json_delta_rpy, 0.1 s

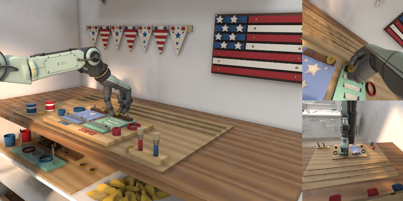R 562 193 64, 3 1 -100, 97 23 3, 30, tips 18 32 149, 31 81 150, 8 81 150, -14 48 78. Base. Camera 192 -825 380, 44 86 -24, 89 -45 2

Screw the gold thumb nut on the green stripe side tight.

{"arm": {"grip": 0.18, "index": {"index_x": -0.2, "index_y": -1.5, "index_z": 0.0}}}
